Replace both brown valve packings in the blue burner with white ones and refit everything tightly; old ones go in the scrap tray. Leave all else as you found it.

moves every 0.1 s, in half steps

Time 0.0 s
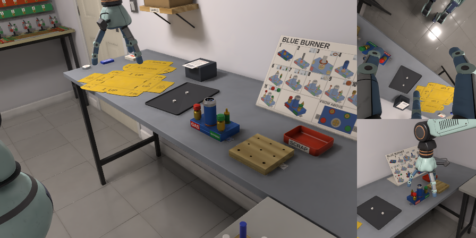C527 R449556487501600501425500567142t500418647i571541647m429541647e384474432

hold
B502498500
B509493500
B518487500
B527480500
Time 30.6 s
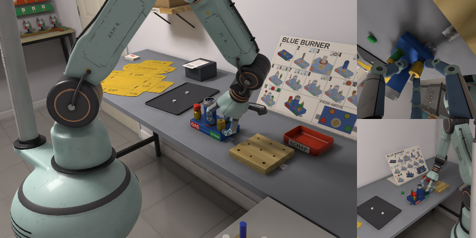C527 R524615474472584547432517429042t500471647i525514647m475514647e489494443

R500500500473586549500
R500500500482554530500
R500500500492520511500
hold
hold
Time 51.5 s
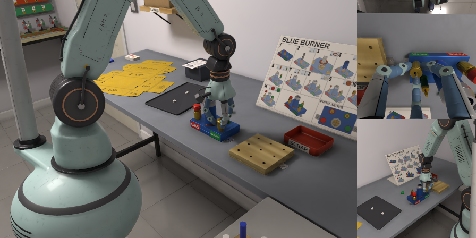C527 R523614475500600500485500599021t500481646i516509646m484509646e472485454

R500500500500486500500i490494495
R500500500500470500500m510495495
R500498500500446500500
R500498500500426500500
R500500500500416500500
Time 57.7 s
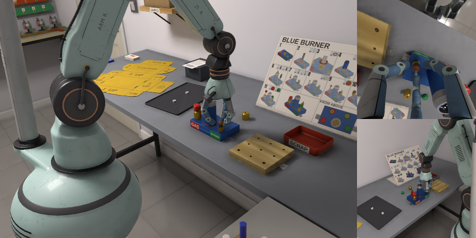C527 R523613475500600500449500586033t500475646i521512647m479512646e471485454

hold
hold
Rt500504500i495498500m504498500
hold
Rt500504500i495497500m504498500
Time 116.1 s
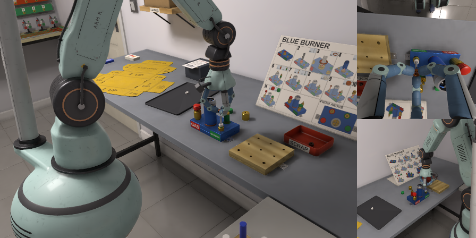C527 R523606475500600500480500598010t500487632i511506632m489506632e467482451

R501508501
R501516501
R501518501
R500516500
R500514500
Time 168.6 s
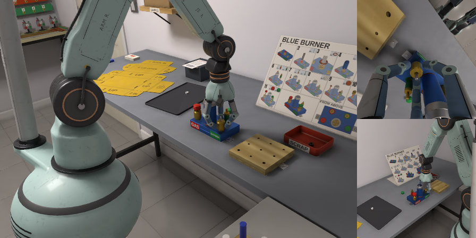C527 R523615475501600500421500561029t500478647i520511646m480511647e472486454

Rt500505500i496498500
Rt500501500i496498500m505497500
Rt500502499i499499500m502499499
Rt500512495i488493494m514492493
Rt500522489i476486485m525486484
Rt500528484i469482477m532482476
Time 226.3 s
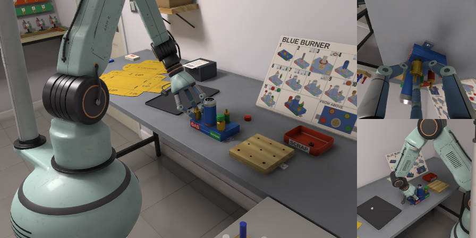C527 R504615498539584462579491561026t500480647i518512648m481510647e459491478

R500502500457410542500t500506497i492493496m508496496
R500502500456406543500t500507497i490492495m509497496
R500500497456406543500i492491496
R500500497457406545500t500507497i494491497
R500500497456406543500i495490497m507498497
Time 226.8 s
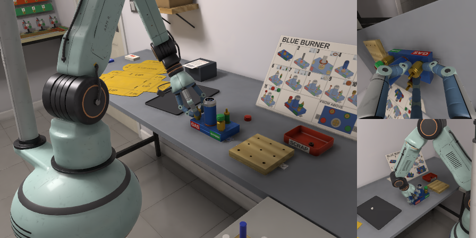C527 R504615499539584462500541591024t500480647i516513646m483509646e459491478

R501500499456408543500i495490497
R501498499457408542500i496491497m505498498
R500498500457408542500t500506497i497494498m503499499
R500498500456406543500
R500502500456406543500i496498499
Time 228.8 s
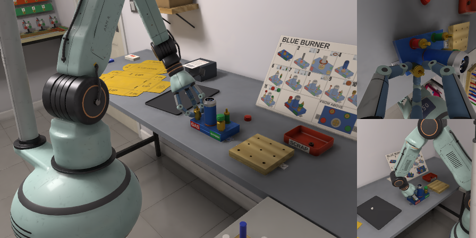C527 R504615499539584462486465407024t500482645i518511647m483511646e459491478

R499502499504510496500t500499500i501501500m499501500
R499502499508516491500t500497500i502502500m497502500
R499502499514530486500t500495500i504502500m495502500
R500502500519546480500t500491500i507504499m493503500
R500500500529566470500t500492501i505503499
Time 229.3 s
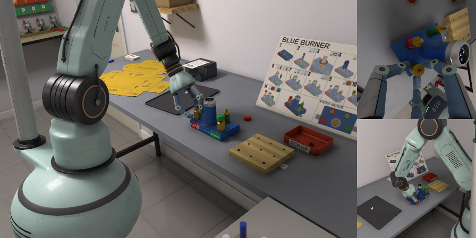C527 R504615498539584462462477410035t500476646i523513648m479513646e459491478

R500500500539584460500t500496501i502501499
R500500500542590457500
R500500500544592457500
R501500501543592458500
R500500500542592457500
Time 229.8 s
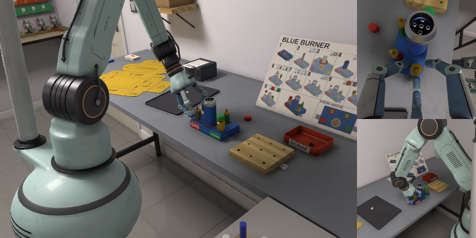C527 R504615498539584462409529470041t500471647i525515647m476515646e459491478

R500500500542594457500
R500500500542592457500
R500500500543594455500
R500500500544592457500
R500500500544594457500
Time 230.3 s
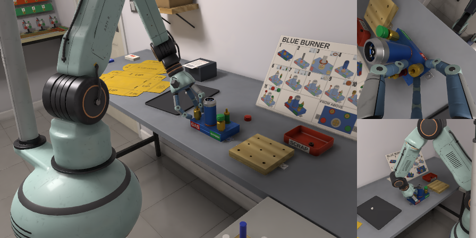C527 R504615498539584462441555560041t500472647i525515647m476515646e458491478

R500500500542594457500
R500500500542592457500
R500500500543594455500
R500500500544592457500
R500500500543590458500
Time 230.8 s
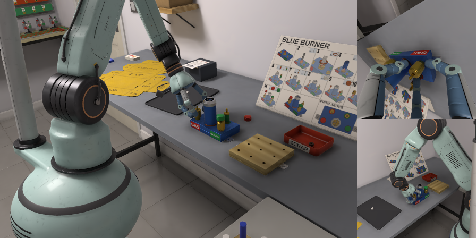C527 R504615498539584462522532592041t500472647i525515647m476515646e458491478

R500500500544594457500
R500500500542594457500
R500500500542594457500
R500500500540588458500
R500500500526554473500
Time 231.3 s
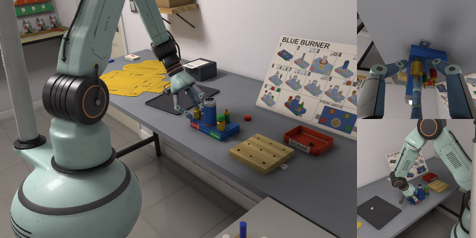C527 R504615498539584461590474534041t500472647i525515647m476515646e459491479

hold
hold
hold
R500500500499498501500t500505500i496497500m503497500
R501500499497496503500
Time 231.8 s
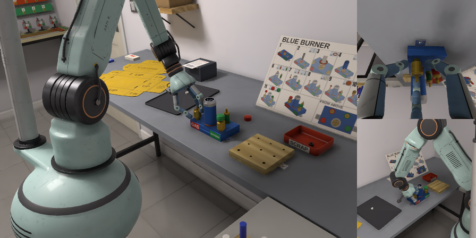C527 R504615498539584462591469527037t500474647i524513647m477513646e458491479

R501500499496492504500t500505500i495497500m504498500
R501500499493484507500t500505500i495498500m504498500
R501500499486470514500t500505500i495498500m504498500
R500500500479456522500t500505500i495497500m504498500
R500500500471436530500t500501500i500499500m504498500
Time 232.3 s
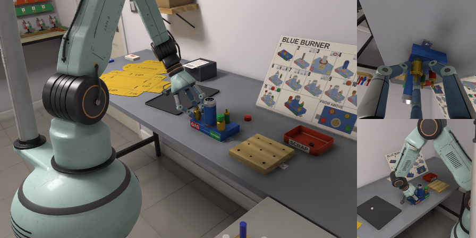C527 R504615498539584462583486555027t500480647i518512647m481511647e459491478

R500500500463418539500t500503499i497497498m503499499
R500500500458408543500t500506497i493494496m507496496
R500500500456406543500t500507497i491492495m508496496
R500500497456408543500
R500500497457408542500m507498498
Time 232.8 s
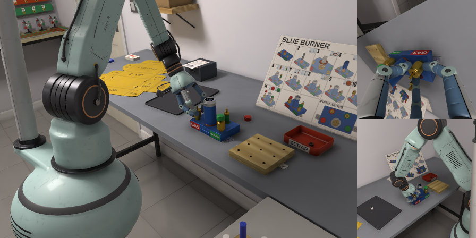C527 R504615498539584462510537592025t500480647i516513646m483509646e459491478

R501500499456408543500i494490497
R501500499456406543500i495490497
R501498499456408543500
R500498500457408542500
R500500500456406543500t500506497i496496499m503499499
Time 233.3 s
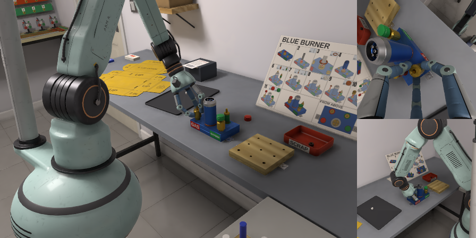C527 R504615498539584462432554550024t500480647i518509646m483510646e459491478

R500500500456406543500i496498499
R499502499456406543500t500507496m505498498
R499502499456408543500t500507497i494497498m507498498
R500502497456408543500t500508497i493496497m508498498
R500502497457408542500
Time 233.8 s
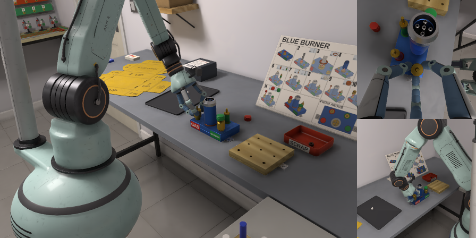C527 R504614499539584462412523458024t500481646i518510647m481509645e458491478

R500502497456406543500i492494496m508499498
R500502497456408543500t500506498
R500500497456408543500
R500500497458412540500
R500502497474444527500
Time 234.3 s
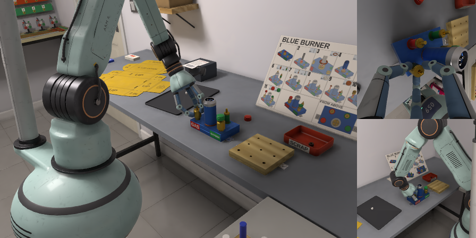C527 R504614499540584462482467407024t500482646i518511648m483510646e458491478

Rt500505498i491493495
hold
R500502497499500499500
hold
hold
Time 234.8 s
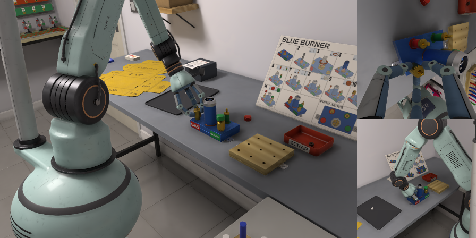C527 R504614499540584462486465407024t500482646i518511647m483510646e458491478

R500502497500504500500t500504499i494495497m505498498
R499502499501506499500t500501500i498498499m502499500
R499502499504510496500t500499500i501501500m499501500
R499502499507516493500t500497500i502501500m497502500
R499502499512530487500t500495500i504502500m495502500
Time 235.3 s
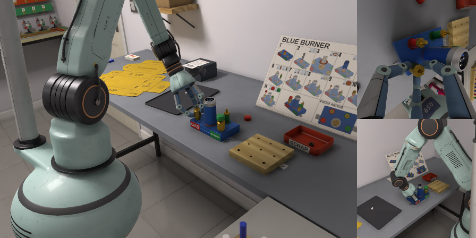C527 R504614498539584462476470408029t500479646i521512648m481512646e458491478

R500502500521546478500t500491500i507504499m494503500
R500500500530566468500t500492500i505503499
R500500500537584461500t500495500i503501499m497502500
R500500500540590458500t500499500
R500500500543594455500i499500500
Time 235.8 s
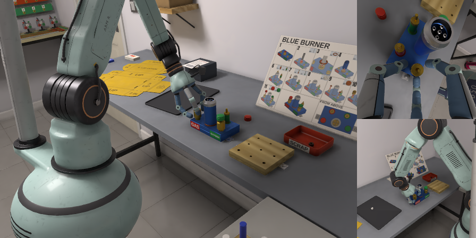C527 R504615498539584462418513445042t500471646i526515647m476514646e458491478

R500500500543594455500i499500500
R500500500542592457500
R500500500543592458500
R500500500544592457500
R500500500542592457500
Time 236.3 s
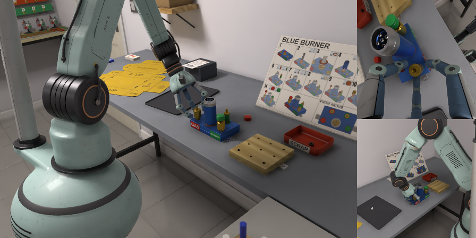C527 R504615498539584462423552536041t500471646i525515647m475514646e458491478

R500500500542592457500
R500500500542592457500
R500500500543592458500
R500500500544594457500
R500500500543594455500
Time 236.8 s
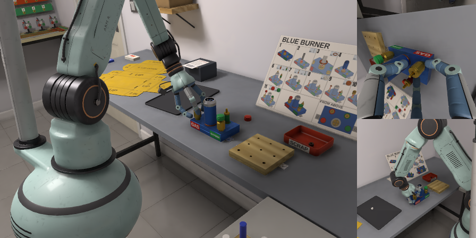C527 R504614498539584462503540592041t500471646i525515647m475514646e458491478

R500500500543594455500
R500500500544594457500
R500500500543592458500
R500500500542592457500
R500500500543594455500
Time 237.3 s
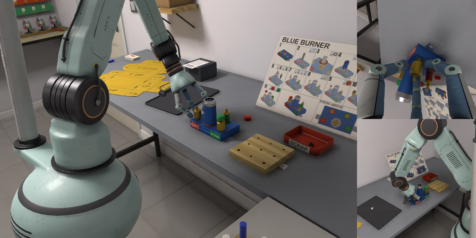C527 R504615498539584462581488558041t500471646i525515647m475514646e458491478

R500500500542586460500
R500500500526554475500
hold
hold
hold
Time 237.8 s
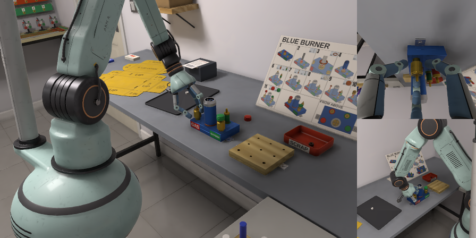C527 R504615498539584462592469525041t500471646i525515647m475514646e458491478

R500500500499498501500t500504500i496497500m504498500
R501500499499496501500
R501500499496490504500i496497500m504498500
R501500499493484507500t500504500i496497500m504497500
R500500500485472513500i496498500
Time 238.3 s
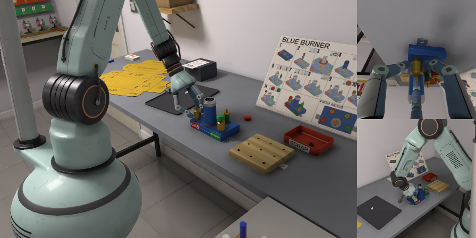C527 R504614498539584462590474535030t500476646i520511647m480512646e459491478

R500500500478456520500t500504500i495498500m504497500
R500500500470434532500t500504501i499500500m501500500
R500500500463416539500t500504501m500501500
R499500499458408543500t500499500i499497499m502500499
R499500499457408542500t500503498i493494497m506496498
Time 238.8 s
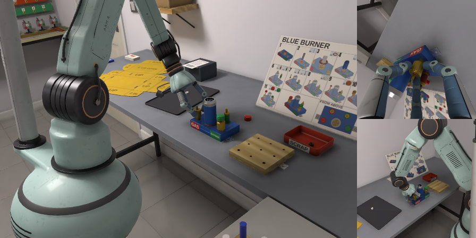C527 R504614498539584462554512584028t500479647i519513647m481511647e458491478

R501500499456406543500t500506497i489491495m510494496
R501502499454406545500i490492495
R500500497456406543500m508496497
R500500497456408543500i492492496m507497497
R501498499456408543500t500507497i493492497
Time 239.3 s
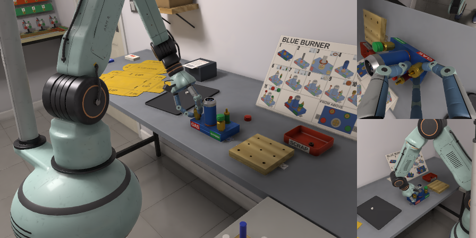C527 R504615498539584462454554571024t500479647i516512646m483509646e458491478

R501500499456408543500i495492498m506498498
R501500499458408543500t500506497i496494498m505498499
R501500499457406545500t500507497i495494497m506498498
R500502497456406543500t500508497i493495497m507497498
R500504497457408542500t500507497m509498497
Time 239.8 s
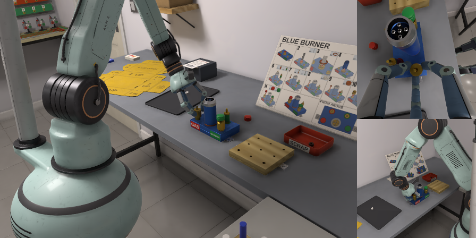C527 R504614499539584462409540495024t500479647i517510647m481508646e458490478

R500502497456406543500
R501500496456406543500i492494496m509500498
R501500496456406543500
R501500496456408543500i492491495m511503498
R500500497457408542500
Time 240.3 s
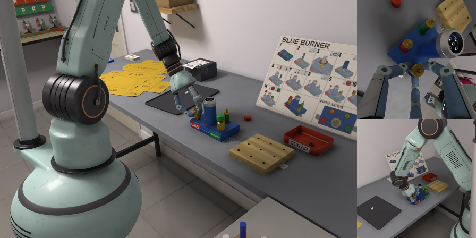C527 R504614498539584462444489418024t500481646i517512648m481507646e458491478

R501500499458412540500
R501500499474444525500
R500502497489480509500t500505498i490494495m507497497
R500502497
Ri490495495m505496497
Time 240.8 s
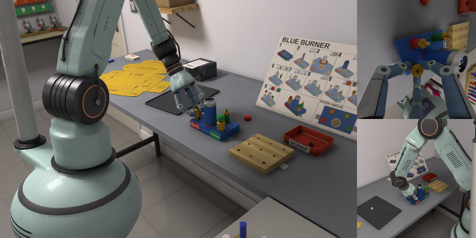C527 R504614499539584462486464408023t500480646i517510647m485510646e458491478

hold
Rt500503499i496498498m503498499
R500502497501504499500t500501500i501500500m501500500
R499502499504508496500t500498500i502501500m499502500
R500502500506512494500t500496500i504502500m497503500
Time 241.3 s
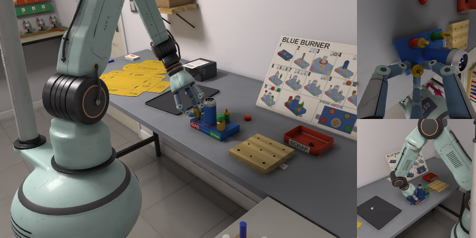C527 R504614498539584462482466407027t500478646i519511647m483511646e458491478

R500500500510522490500t500492500i507504500m492504500
R500500500517538483500
R499500501525554474500t500496501
R499500501532570467500
R500500500537582461500i500500499
